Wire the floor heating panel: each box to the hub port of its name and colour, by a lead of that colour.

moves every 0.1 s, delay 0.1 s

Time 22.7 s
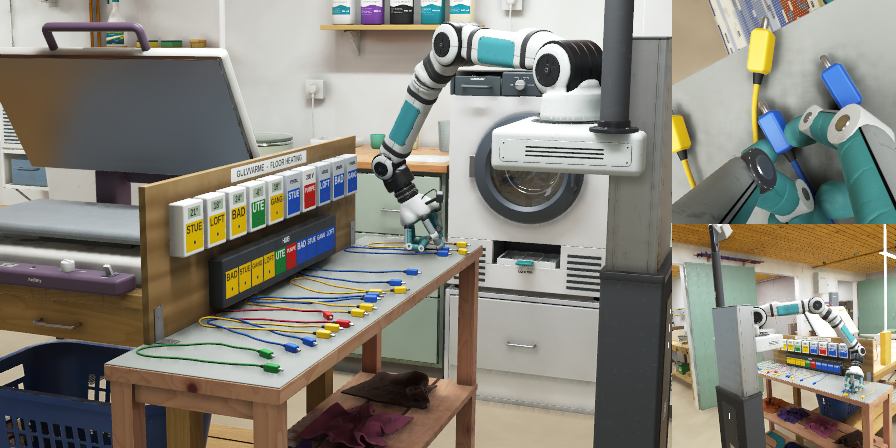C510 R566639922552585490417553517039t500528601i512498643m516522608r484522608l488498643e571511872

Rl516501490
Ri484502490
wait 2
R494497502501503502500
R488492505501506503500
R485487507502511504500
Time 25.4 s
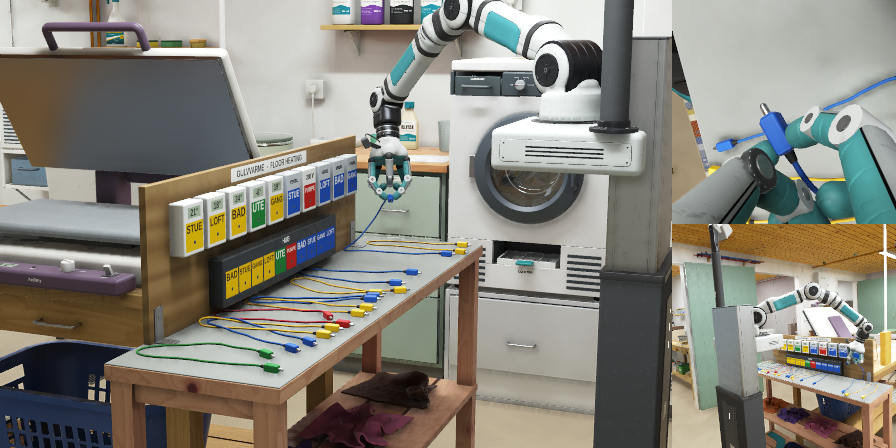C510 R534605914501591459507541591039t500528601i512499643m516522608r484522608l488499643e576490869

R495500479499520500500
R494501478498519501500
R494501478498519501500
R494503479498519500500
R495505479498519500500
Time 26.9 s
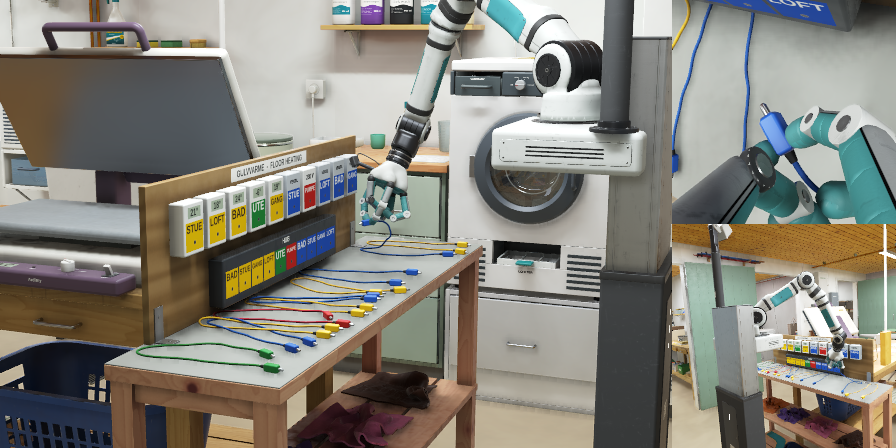C510 R520616885457586473580550533039t500528600i512499643m516522608r484522608l488499643e577474860

R491513491499519503500
R491513493499519503500
R490513495499520503500
R490512496499520503500
R491510499500519503500
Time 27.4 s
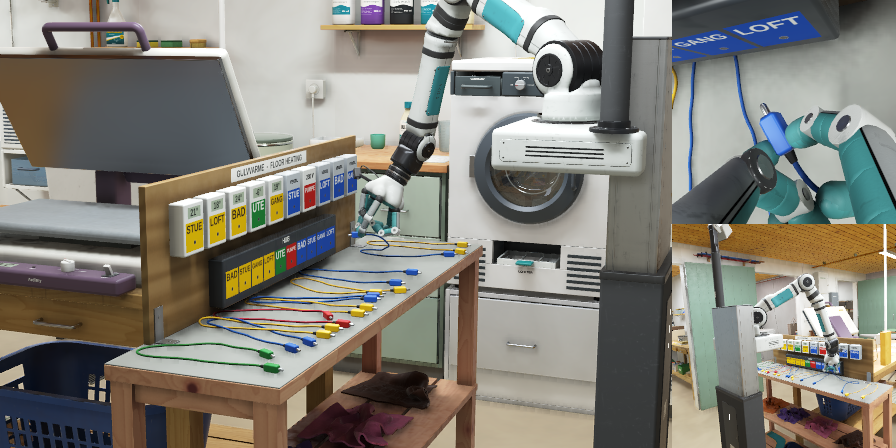C510 R515623882446583488584554501039t500528600i512499643m516522608r484522608l488499643e573477859

R491510501500519503500
R490508501500520503500
R490507502500520503500
R489504502500519503500
R490503502500517502500
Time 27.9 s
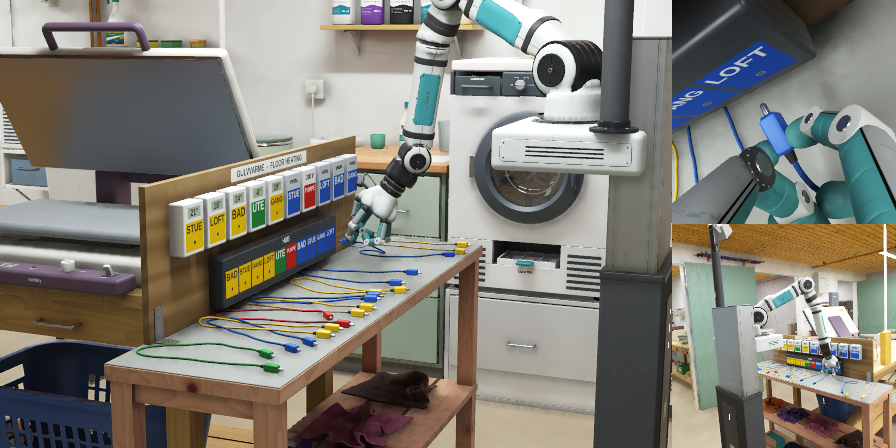C510 R509627883441581508576558472039t500528600i512499643m516522608r484522608l488499643e567480856

R495501501501510501500
R499501500501504501500
hold
hold
R499502501500499500500
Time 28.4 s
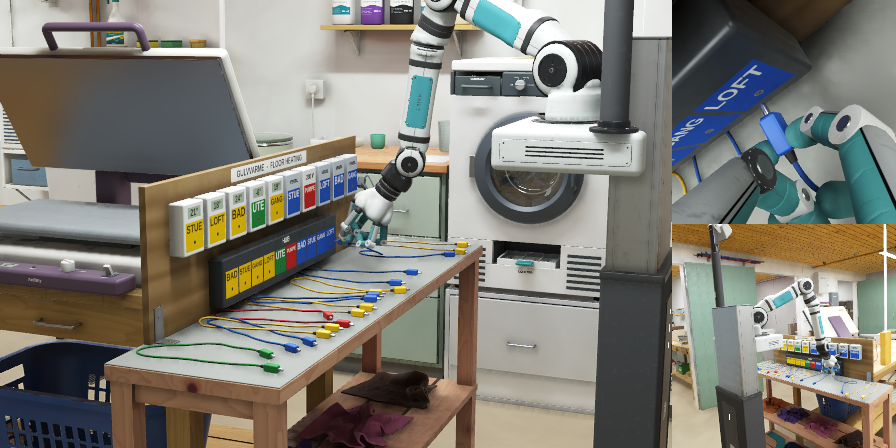C510 R507627884441579516571560463039t500528600i512499643m516522608r484522608l488499643e564480853

R497504502500498500500
R496503502
R495501502
R495500502
R496500502
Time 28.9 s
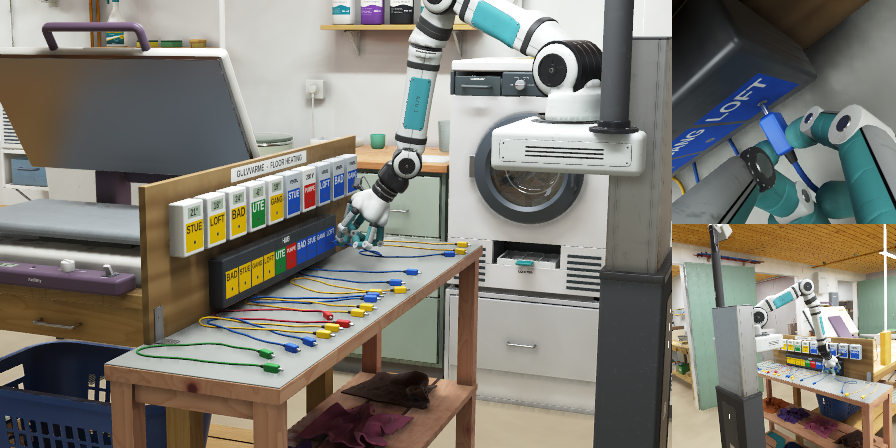C510 R504628885441579515572560465039t500528601i512499643m516522608r484522608l488499643e563482854

R495499503
R493498503
R492498504
R492498504
R493499503
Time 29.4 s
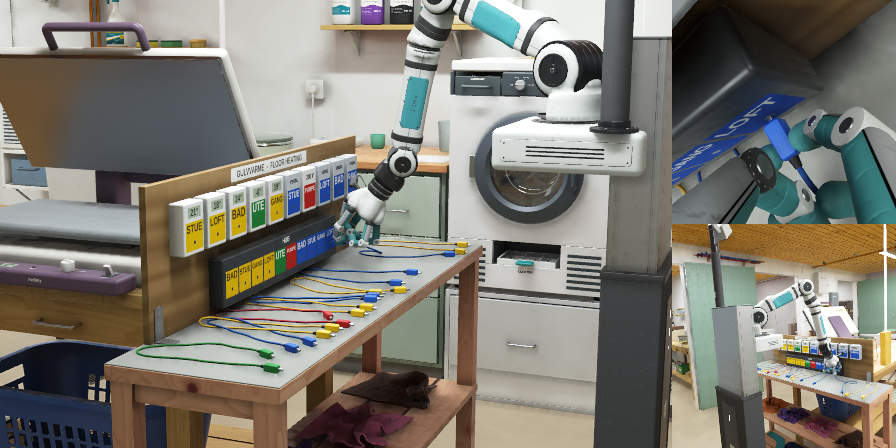C510 R502627886442580515572559464039t500528600i513502642m516522608r484522608l489503641e563482853

hold
hold
hold
R494500502
R493500503
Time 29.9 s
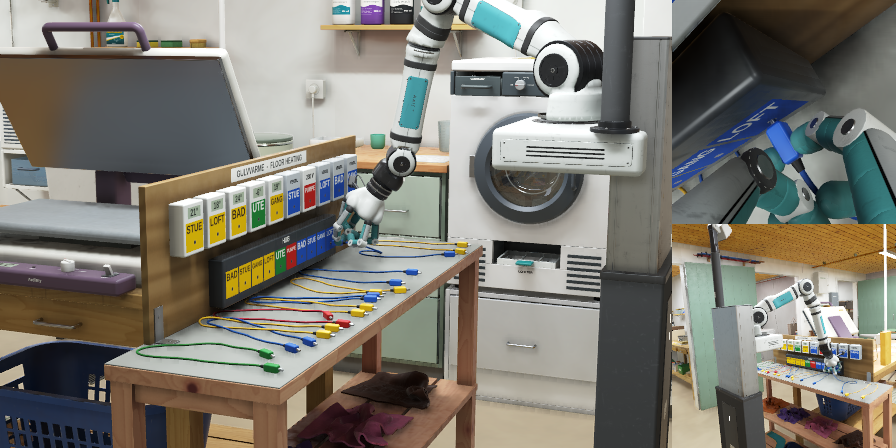C510 R502627886442580515572559464039t500528601i513504642m516522608r484522608l489505641e562482853

R492500503
R492500503
hold
hold
hold
R499501501
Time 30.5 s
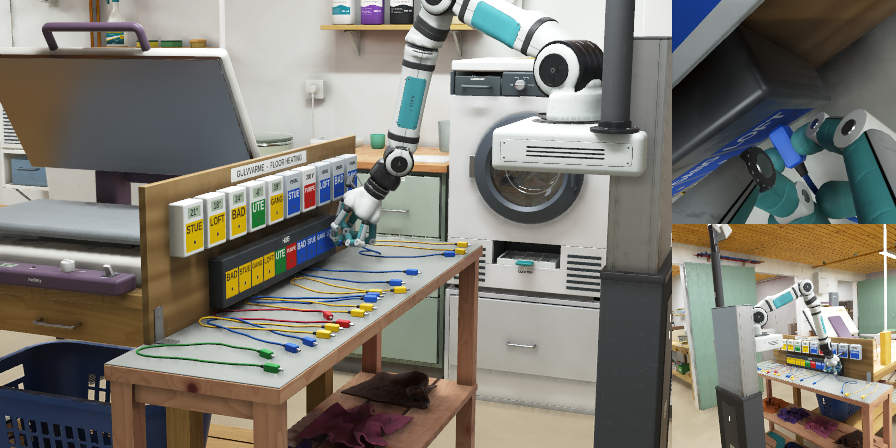C510 R500627887442580515572559464039t500528600i513504642m516522608r484522608l489505640e562483853

R503503499
R503503499
hold
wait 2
Ri507496500l493496500
hold
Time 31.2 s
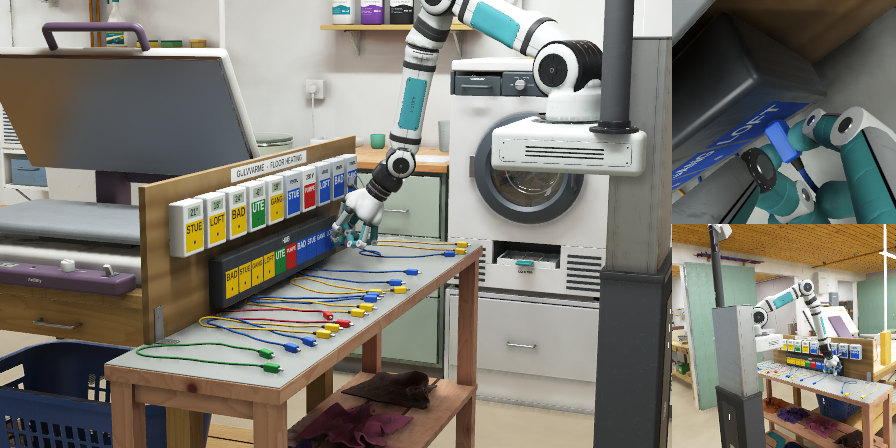C510 R501628886441580515572560465039t500528600i513501643m516522608r484522608l488502642e562483853

Ri507495500l493495500
Ri508496500l492496500
Ri504497502l495496503
Ri500498503l500498503
Ri496500502l504499502
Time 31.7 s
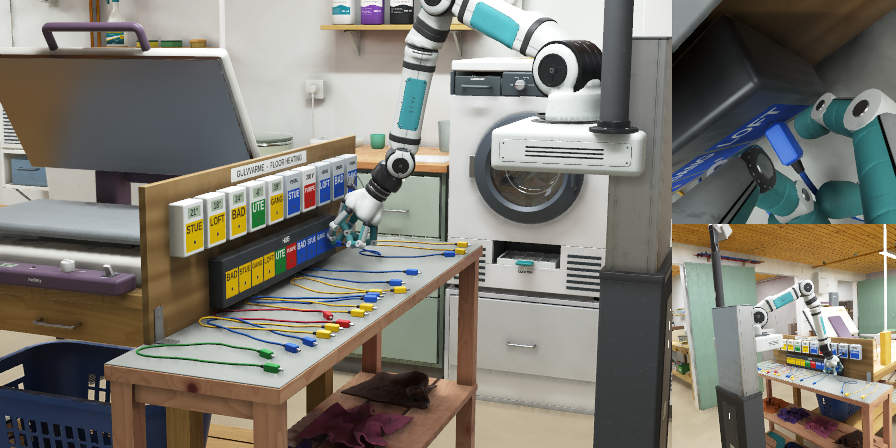C510 R501628886441580515572560465039t500528601i522495643m516522608r484522608l479496642e562483853

Ri497500502l503500502
Rl501499502
Rl500499502
hold
hold
R507496497500499500500
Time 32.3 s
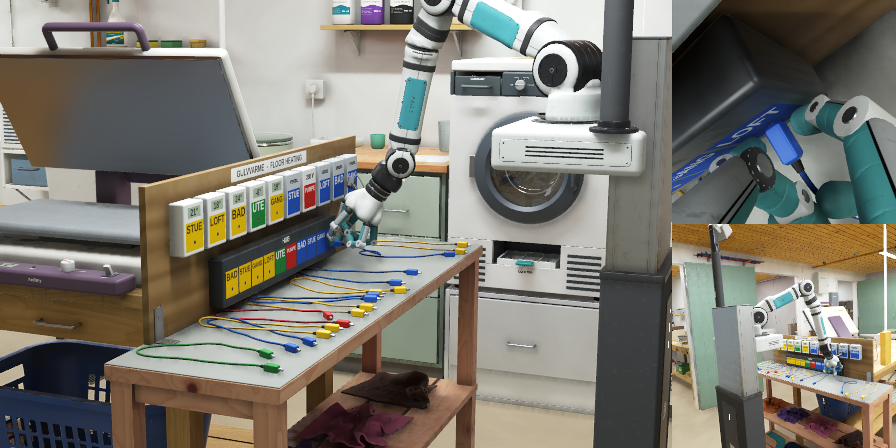C510 R501628886441580515572560465039t500528600i519494646m516522608r484522608l481494646e562483853

R513491495500496500500
R516489495500490500500
R516491496500485500500
R516493495500482500500
R515493495501480500500
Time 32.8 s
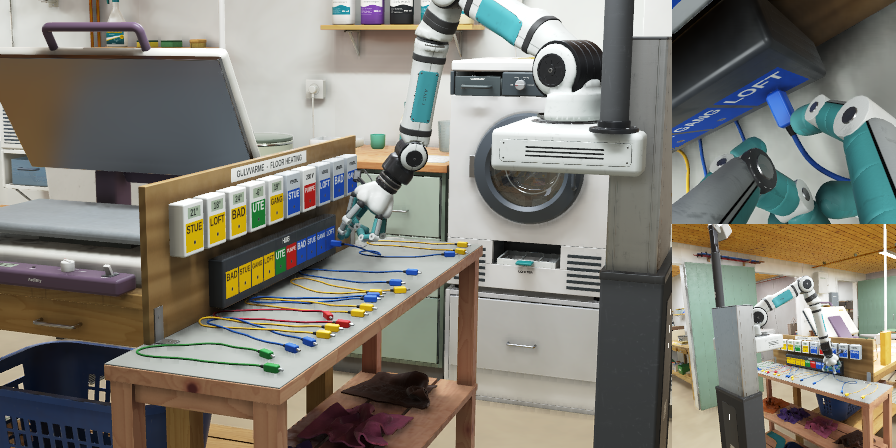C510 R507623884440580505577560477039t500528600i519494646m516522608r484522608l481494646e567479855

R515493495501480499500
R515494494500481499500
R515495493500481499500
R515495493501480500500
R515496492501480500500
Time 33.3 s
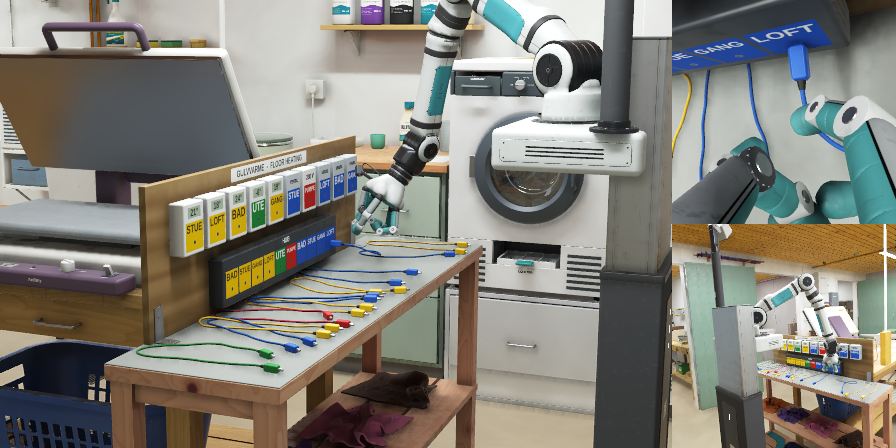C510 R515620880442580485581559506039t500528600i519494646m516522608r484522608l481494646e573476859

R514496491500480500500
R513497491500481499500
R513497491501481499500
R513498490501480500500
R512498489501480500500
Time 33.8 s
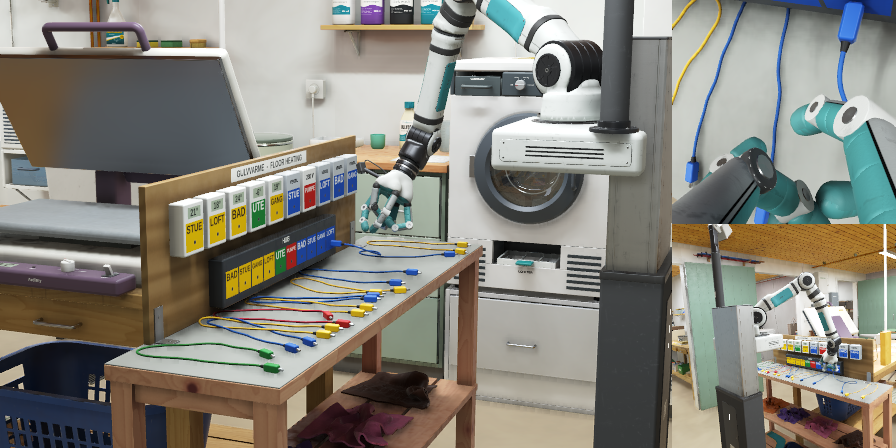C510 R522618875452581467573558536039t500528600i519494646m516522608r484522608l481494646e577475860

R511499488500481500500
R511499487500481500500
R510499487501481500500
R509499486501481500500
R508500486501480500500
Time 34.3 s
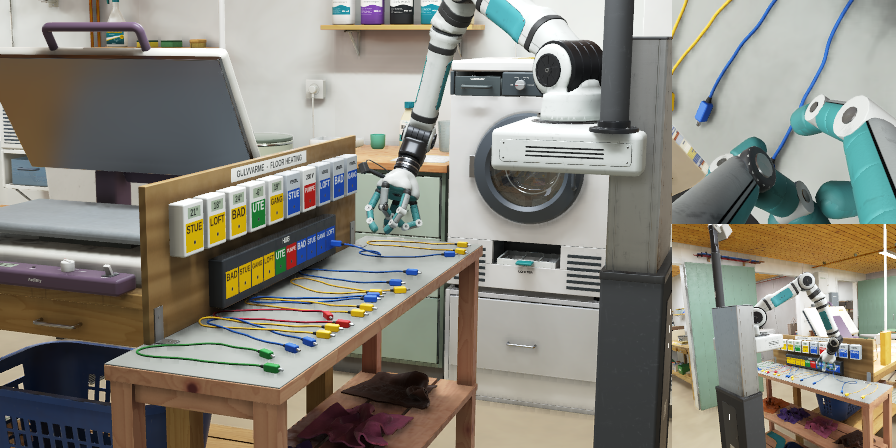C510 R528617869466582453556557560039t500528601i519494646m516522608r484522608l481494646e576475860

R508501485501480500500
R508501485501481500500
R507501484500481500500
R506501483500481500500
R505501483501481500500
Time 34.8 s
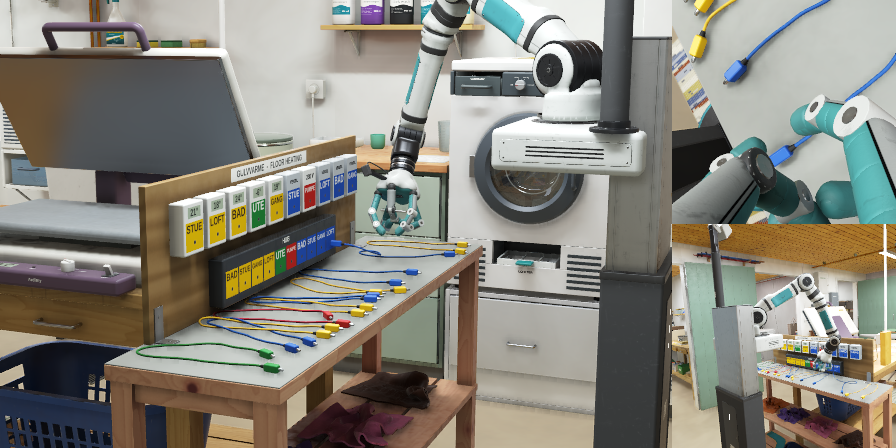C510 R533617861484582445531557576039t500528600i519494646m516522608r484522608l481494646e572476858

R504502483501481501500
R504502483500481501500
R503503483500480500500
R502503483501480500500
R501503482501481501500
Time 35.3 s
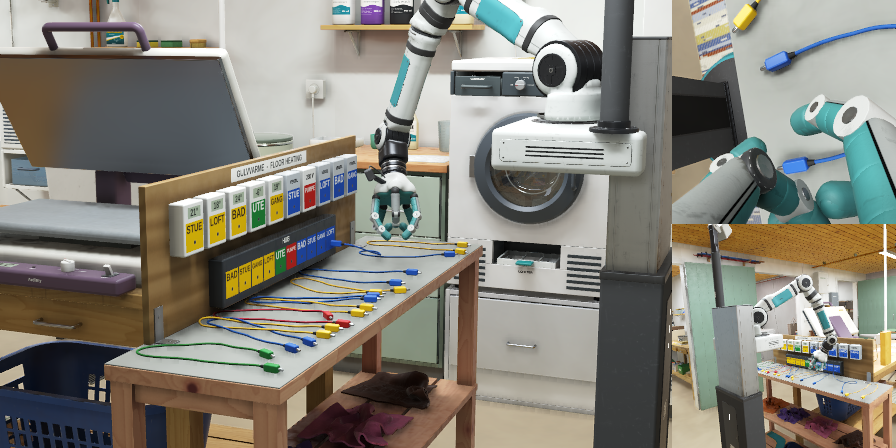C510 R535618852504583444501556583039t500528601i519494646m516522608r484522608l481494646e567476853

R501503482500481501500
R501504483500481501500
R500505483500481500500
R499505483501481500500
R499505483501481501500
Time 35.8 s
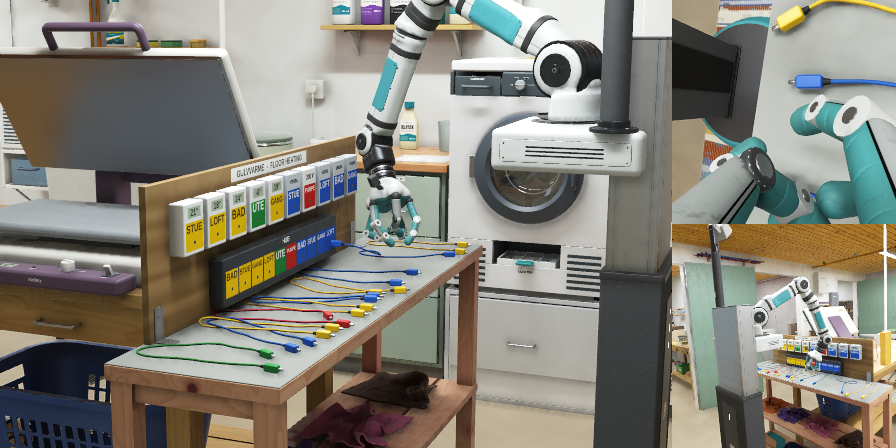C510 R535619843522583449471555578039t500528600i519494646m516522608r484522608l481494646e559477846

R499506484500481501500
R498506485500481501500
R496506486500481501500
R496507486500481501500
R496508487500481501500
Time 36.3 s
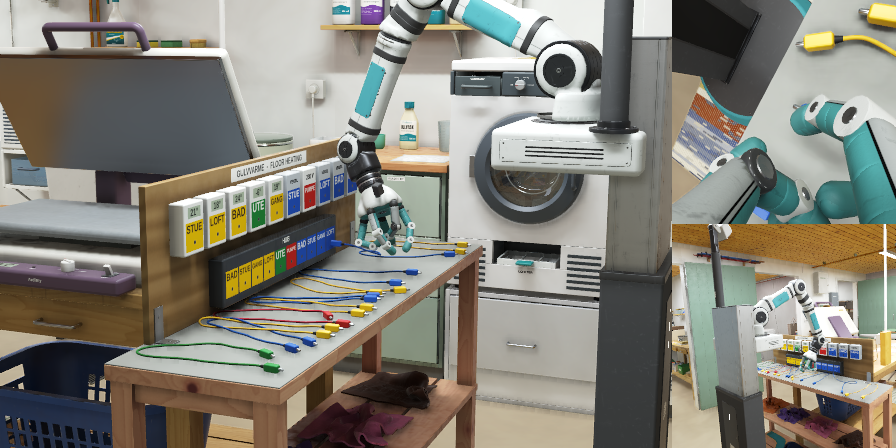C510 R534622835537584460445554564039t500528601i519494646m516522608r484522608l481494646e552479837

R496508489500481501500
R496508491500481501500
R495509492500481501500
R495510493500480501500
R495510494500481500500
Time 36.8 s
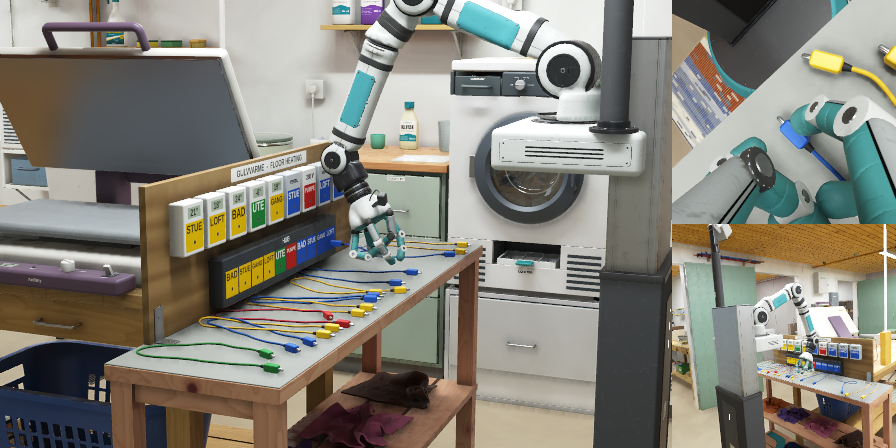C510 R531627830547585476425553540039t500528600i519494646m516522608r484522608l481494646e545483829

R495510497500482500500
R495509499499484501500
R497506500499490501500
hold
hold
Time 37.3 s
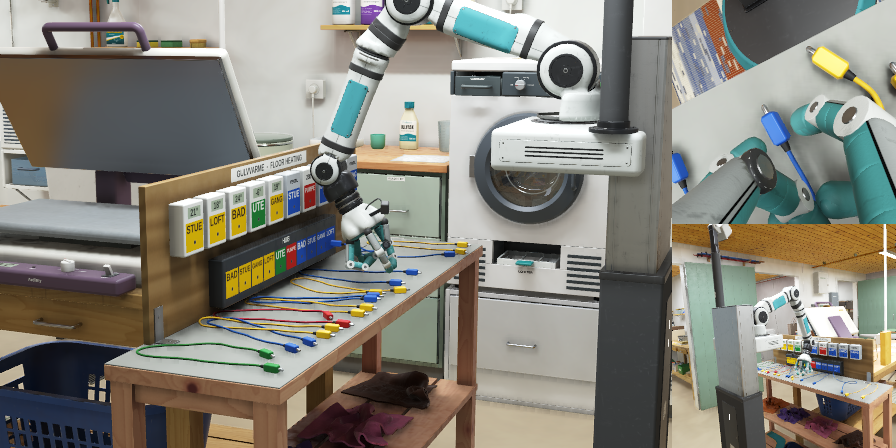C510 R528631829552585488417553519039t500528600i519494646m516522608r484522608l481494646e541487822

R502500500
R502501501
R503505505
R505510509
R505515508
R503517505501500500500
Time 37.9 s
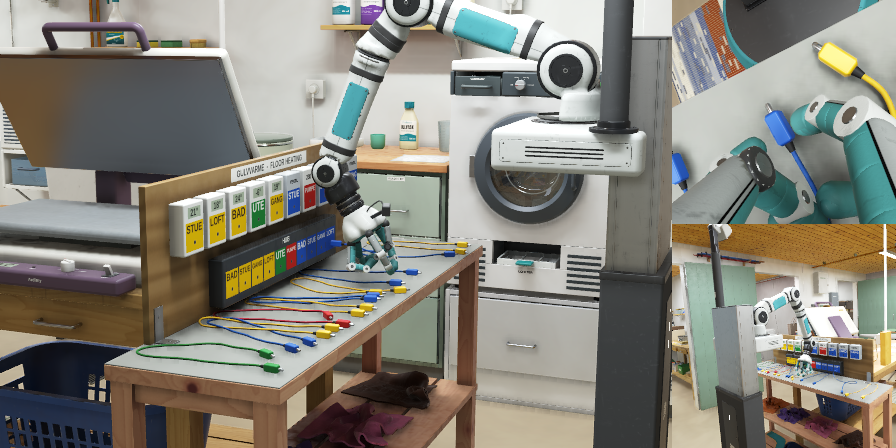C510 R529633830552585488417553519039t500528600i519494646m516522608r484522608l481494646e541489824

R502515502
R501511501
R501507500
hold
hold
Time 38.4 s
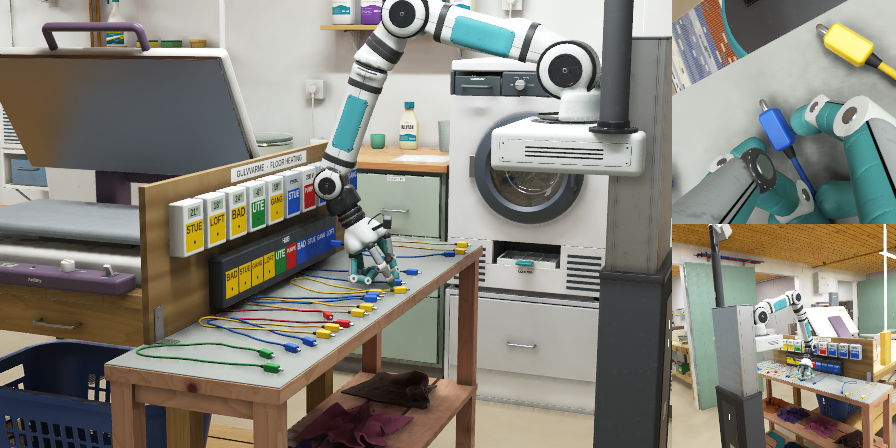C510 R530639832552585489417553519039t500528600i519494646m516522608r484522608l481494646e539494825

hold
hold
hold
R502500502
hold
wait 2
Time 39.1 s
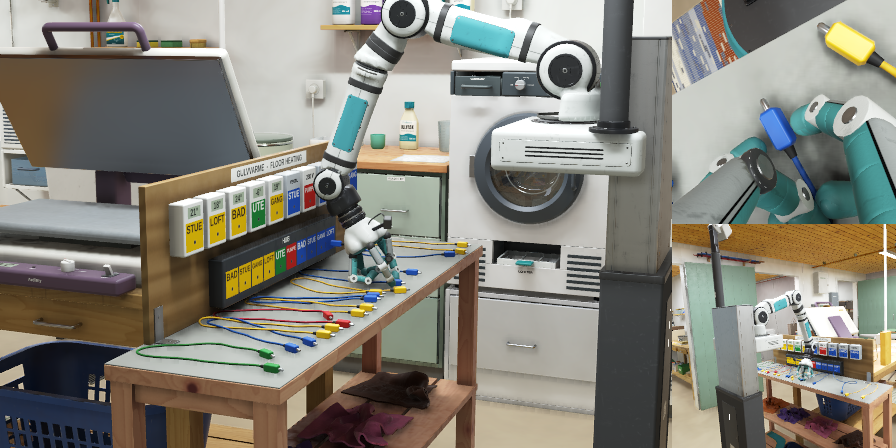C510 R530639832552585489417553519039t500528600i519494646m516522608r484522608l481494646e539494825

Ri492502500l508503500
Ri485504492l516505491
Ri484505490l516505490
Ri484505490l516505490
Ri484503489l516503489
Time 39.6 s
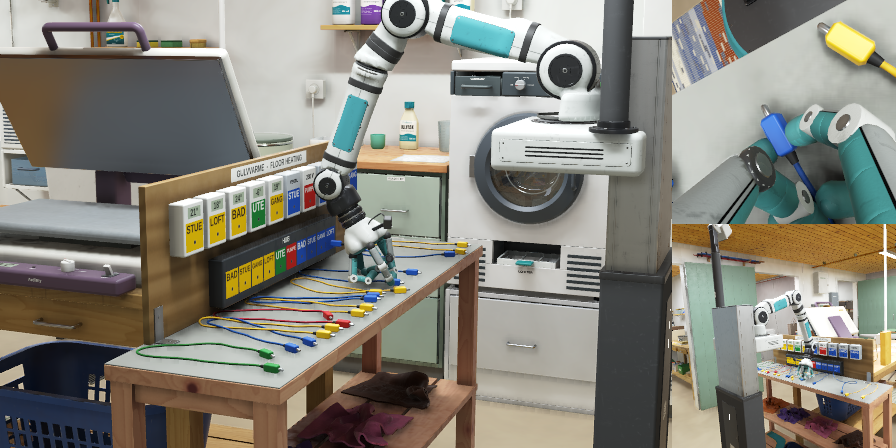C510 R530639832552585489417553519039t500528600i513498643m516522608r484522608l488498643e539494825

Ri483500489l517501489
hold
hold
hold
R496498503500502503500
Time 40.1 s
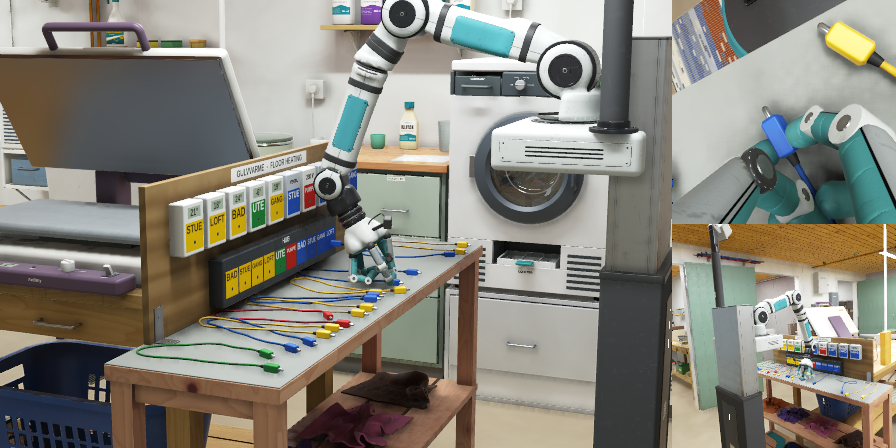C510 R530639832552585489417553519039t500528600i513498643m516522608r484522608l488499643e539494825

R490495506501505505500
R487492507503510507500
R488491507504514509500
R488489508504517509500
R486488509504518507500
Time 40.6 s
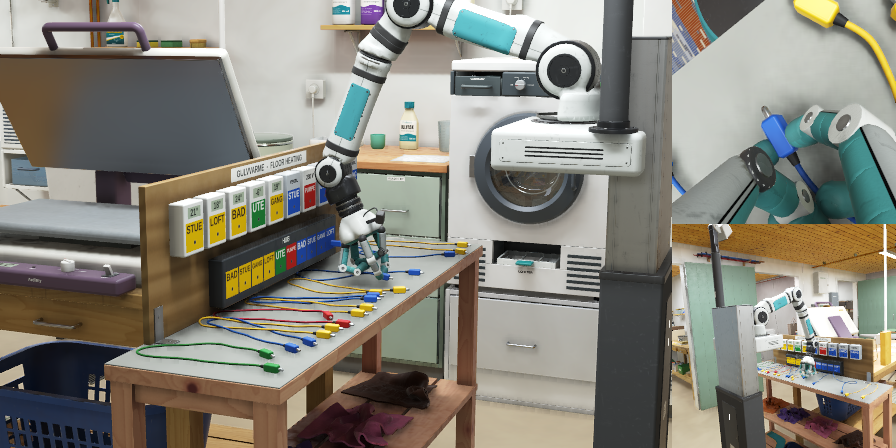C510 R524635835539591485416542535039t500528601i513498643m516522608r484522608l488499643e542489827

R486487509504518506500
R486485508504518505500
R487484508504518504500
R488484509504519503500
R490485510504519502500
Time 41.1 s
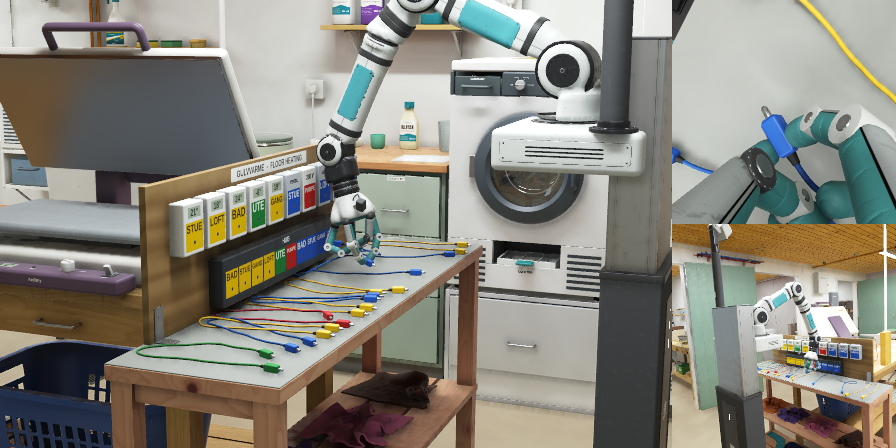C510 R516628839525595482430531564039t500528600i513498643m516522608r484522608l488499643e547481829

R490484510503519501500
R491485510502519501500
R492486511502519501500
R495487511502519500500
R495488511502519499500
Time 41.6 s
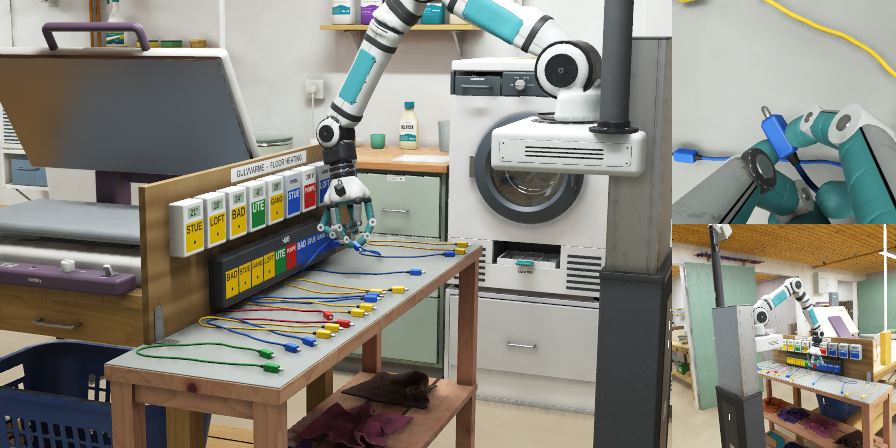C510 R510619844516596479457526586039t500528601i513498643m516522608r484522608l488499643e551476831

R497490511501519499500
R498493511501519499500
R499495510500519499500
R500497510500519499500
R502499510499519499500
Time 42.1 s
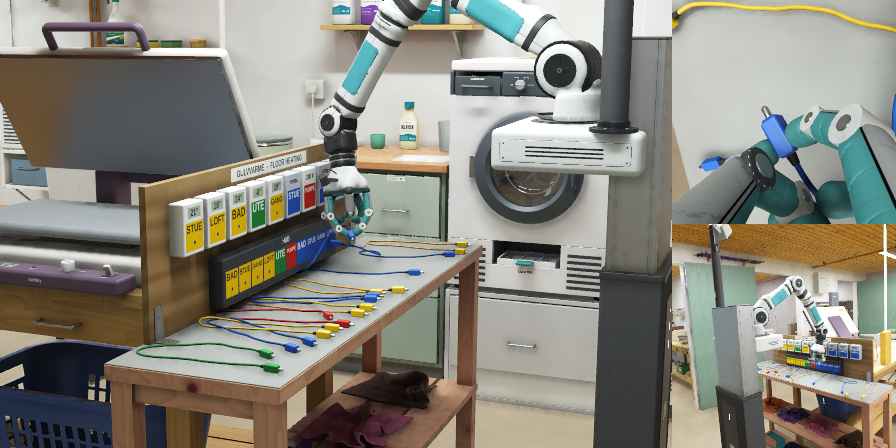C510 R508615850511596476491525596039t500528600i513498643m516522608r484522608l488499643e554473834

R504500510499519499500
R505500510498520500500
R506500509498519500500
R507501509498519499500
R506501508497519499500
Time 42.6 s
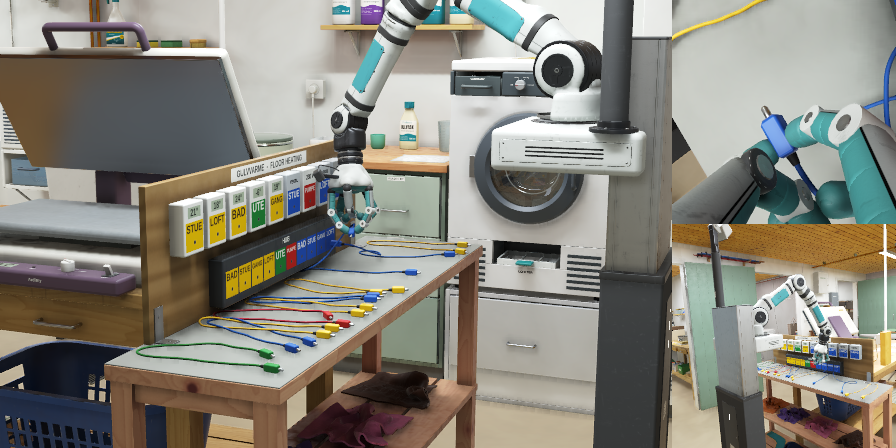C510 R510614855502596471525528593039t500528601i513498643m516522608r484522608l488499643e558473839

R506502509497519500500
R506502508497519501500
R506503508497519501500
R506504508496519501500
R506505508496519501500
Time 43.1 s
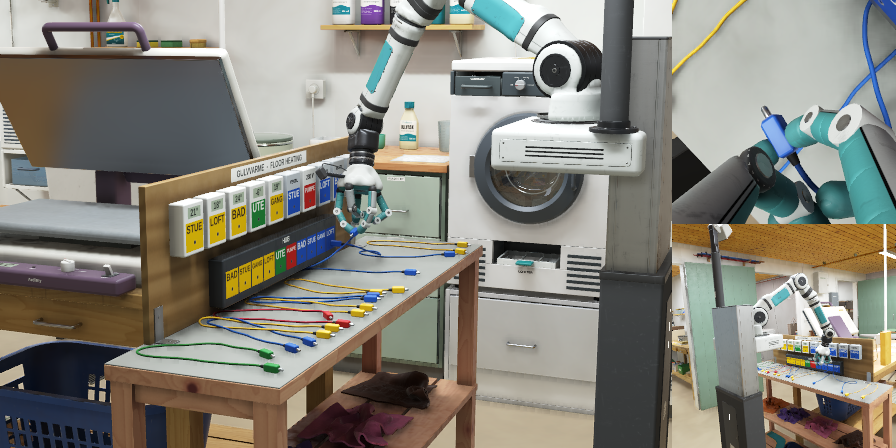C510 R512615859491594466556533576039t500528600i513498643m516522608r484522608l488499643e562472844

R506506508497519502500
R504506507497519502500
R503506507497519503500
R502507507496518503500
R501507507497518503500
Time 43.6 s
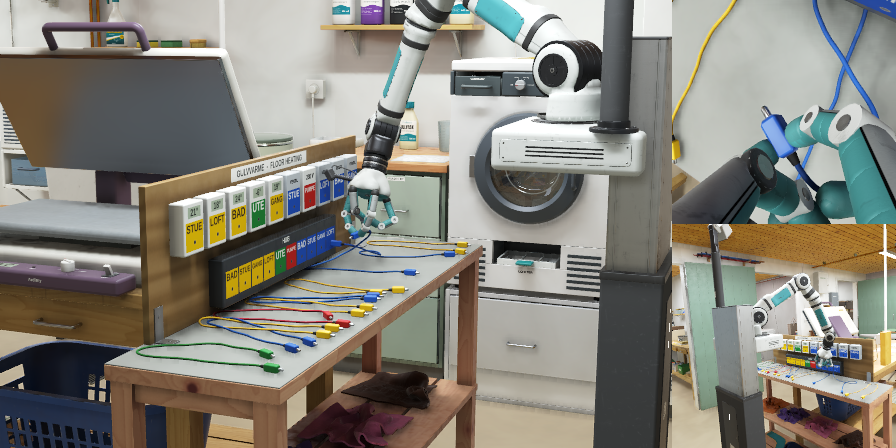C510 R514618863475591466577540550039t500528600i513498643m516522608r484522608l488499643e565473849

R499507506497519504500
R499507505497519504500
R499508506497519504500
R497508505498519504500
R496508505498519504500
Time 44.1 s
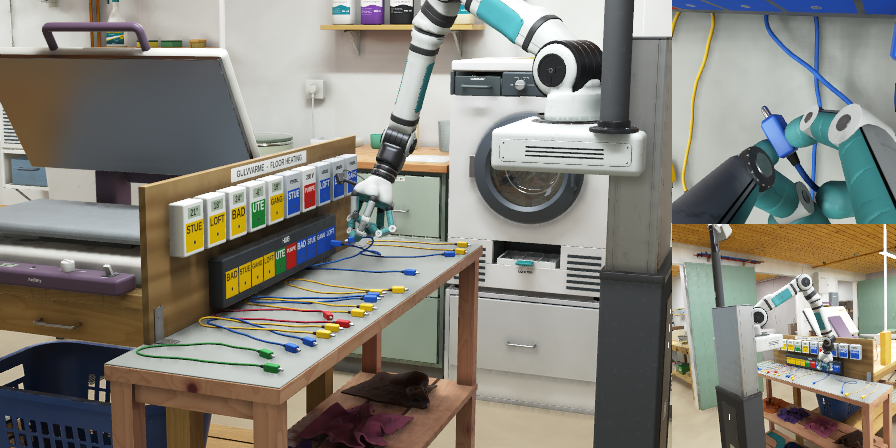C510 R512622867459587472586547518039t500528600i513498643m516522608r484522608l488499643e567475853

R495507504498519505500
R495506503499519505500
R494506503499519505500
R492506502499518505500
R491505502499518506500
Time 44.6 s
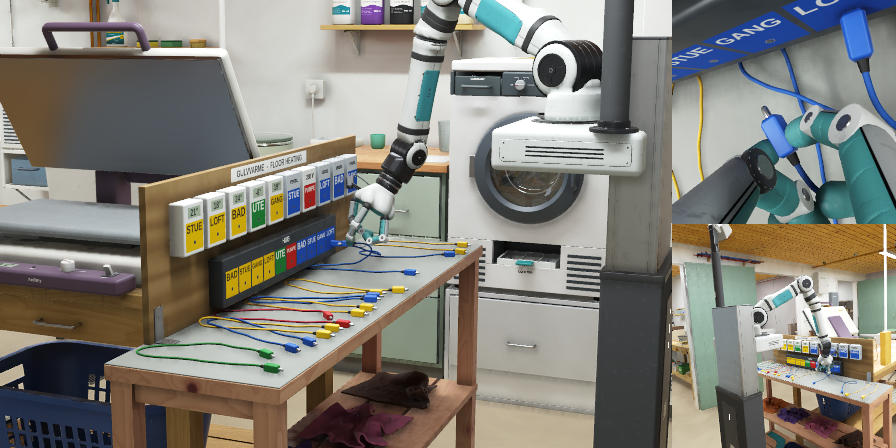C510 R508625869444582487583554487039t500528600i513498643m516522608r484522608l488499643e566478854

R490504502500519506500
R490504502500519505500
R490503502500518505500
R492502501501516504500
R496501501501511502500
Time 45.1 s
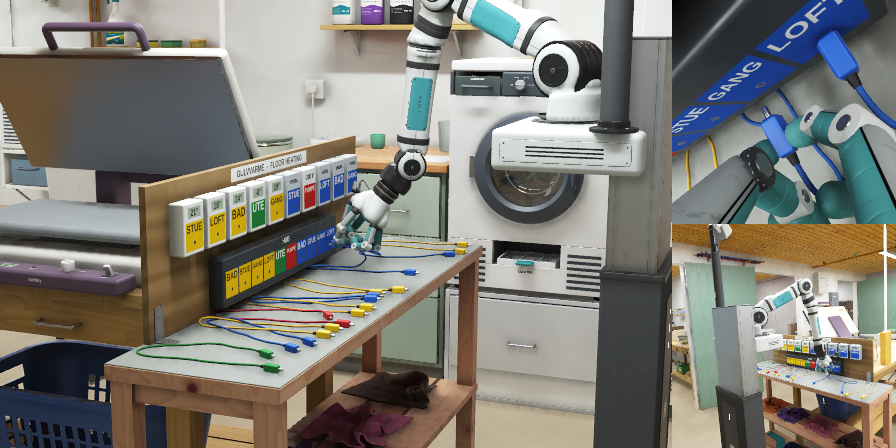C510 R503627871436576506569561461039t500528601i513498643m516522608r484522608l488499643e561481851

hold
hold
hold
R497503500500499500500
R494506501
